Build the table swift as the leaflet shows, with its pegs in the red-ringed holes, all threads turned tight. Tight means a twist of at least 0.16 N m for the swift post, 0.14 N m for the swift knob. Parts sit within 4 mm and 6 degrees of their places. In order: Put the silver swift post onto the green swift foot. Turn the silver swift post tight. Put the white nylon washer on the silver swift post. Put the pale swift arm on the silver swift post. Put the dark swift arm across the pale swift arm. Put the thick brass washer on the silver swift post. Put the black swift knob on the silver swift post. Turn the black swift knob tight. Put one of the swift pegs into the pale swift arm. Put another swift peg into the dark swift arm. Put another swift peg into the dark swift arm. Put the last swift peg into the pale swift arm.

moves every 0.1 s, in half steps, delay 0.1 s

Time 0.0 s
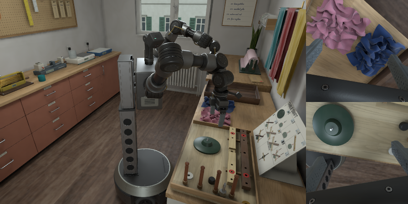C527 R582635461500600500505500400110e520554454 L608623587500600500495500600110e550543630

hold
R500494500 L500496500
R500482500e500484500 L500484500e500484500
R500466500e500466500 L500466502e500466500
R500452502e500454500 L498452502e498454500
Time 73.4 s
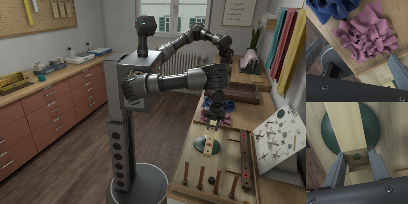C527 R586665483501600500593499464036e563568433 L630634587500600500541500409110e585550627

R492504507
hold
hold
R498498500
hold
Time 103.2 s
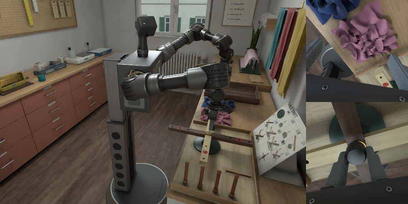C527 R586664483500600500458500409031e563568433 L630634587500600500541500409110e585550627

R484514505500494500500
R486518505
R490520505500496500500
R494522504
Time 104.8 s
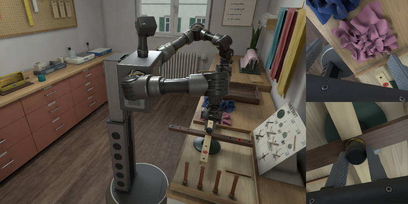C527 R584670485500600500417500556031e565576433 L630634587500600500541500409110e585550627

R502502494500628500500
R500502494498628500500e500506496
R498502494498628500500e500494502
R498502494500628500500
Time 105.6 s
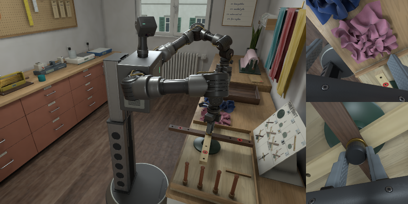C527 R585670483500600500573499568031e564576431 L630635587500600500541500409110e585550627

R494502498500626500500e500510496
R492502500500628500500e500496502
R492502500500628500500e500494502
R494502502500628502500e500504496
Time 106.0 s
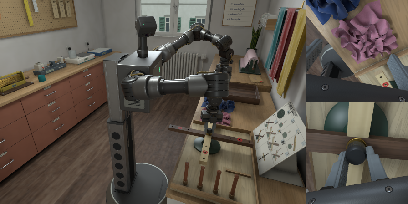C527 R583670483501600500599499486031e564576431 L630634587500600500541500409110e585550627

R494502504500628500500e502500504
R496502504500628500500e502496504
R496502504500626500500
R498502506500618500500
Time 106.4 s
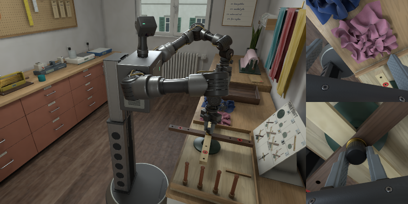C527 R583670483500600500551500414031e564575431 L630634587500600500541500409110e585550627

R498502504500578500500
hold
R500500500502506500500
Re498494500
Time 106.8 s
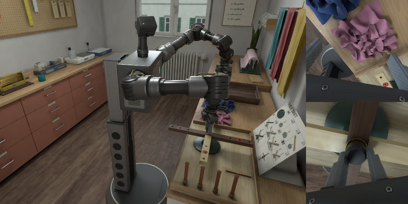C527 R582670484500600500507500400031e564578431 L630634587500600500541500409110e585550627

R500500500500500500500
hold
hold
R500502500500500500510
hold
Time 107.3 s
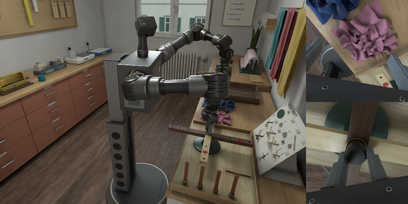C527 R582670484500600500507500400031e564577431 L630634587500600500541500409110e585550627

hold
R500500500
R500498500500472500500
R500498500500426500500
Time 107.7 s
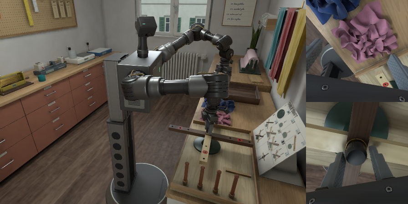C527 R582670484500600500507500400041e564577431 L630634587500600500541500409110e585550627

R500500500500390500500
R500500500500374500500e500482508
R500502500500372500500
R502500500500372500500e499478512
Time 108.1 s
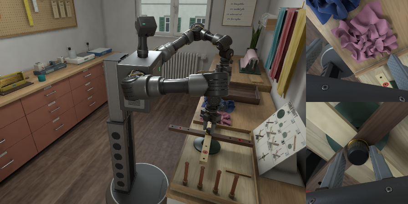C527 R582670484500600500567500426041e564575432 L630634587500600500541500409110e585550627

R502500500500374500500
R502500500500372500500
R500500500500374500500e499482512
R500500498500374500500
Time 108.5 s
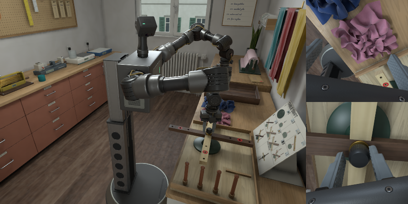C527 R583670484500600500600500506041e564571434 L630634587500600500541500409110e585550627

R500500500500372500500
R500500500500372500500e499482516
R502500500500372500500
R502500500500374500500
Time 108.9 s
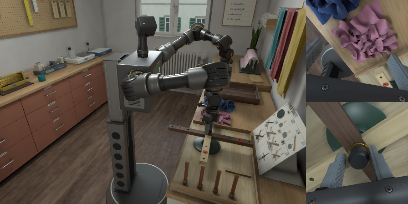C527 R583670484500600500558500582041e564567436 L630634587500600500541500409110e585550627

R502500500500374500500e497476514
R500500500500374500500
R500500500500372500500
R500498500500372500500
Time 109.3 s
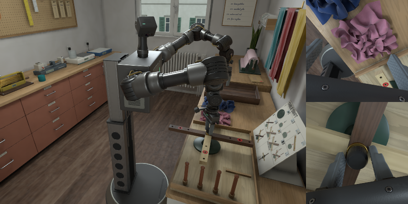C527 R583670484500600500473500596041e563563439 L630634587500600500541500409110e585550627

R500500500500374500500e500496502
R502500500500374500500
R502500500500374500500
R502500500500372500500e500502498
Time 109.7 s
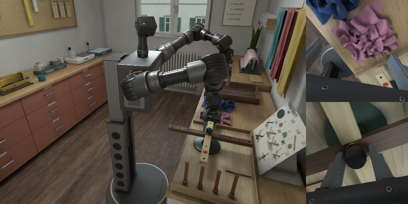C527 R583670484500600500408500539041e563561440 L630634587500600500541500409110e585550627

R500500500500400500460
R500500498500446500500
hold
R500500500
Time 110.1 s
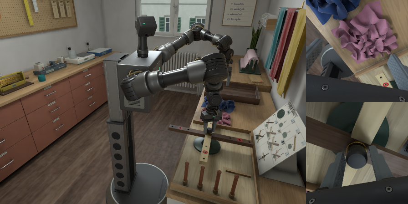C527 R584670484500600500404500473040e563561440 L630634587500600500541500409110e585550627

hold
hold
R500500500500526500500
R500500500502574500500
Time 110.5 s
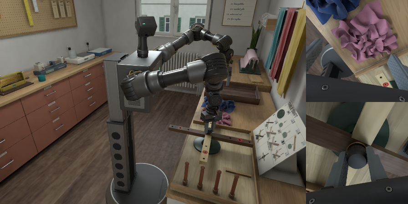C527 R584670484500600500402500478031e563562440 L630634587500600500541500409110e585550627

R500500500502612500500
R500500500500626500500
R500500500500628500500
R500500500500628500500e501516486
